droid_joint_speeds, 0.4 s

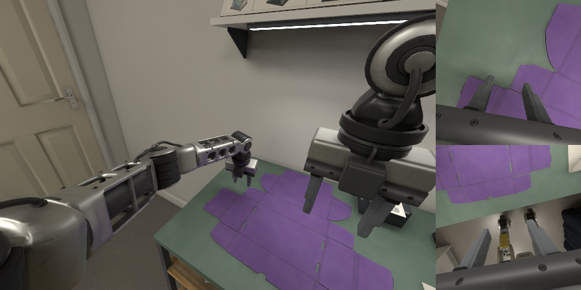R joints 112 15 -88 101 -69 93 -93, 363 5 318, 3 1 -100, -2 -100 -1, 60. L joints 71 26 -74 43 67 -70 26, 642 277 59, 24 2 -97, 15 -99 2, 47. Torso joints 434. Base. Head 33 29. Camera 116 50 534, 73 48 -48, 55 -84 0

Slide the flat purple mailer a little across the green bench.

[-0.28, 0.20, -0.26, -0.25, -0.39, -0.20, -0.49, 0.63, 0.00, 0.01, 0.00, 0.01, 0.00, 0.00, 0.00, 1.00, 0.000, 0.000, 0.000, 0.000, 0.00, 0.00]
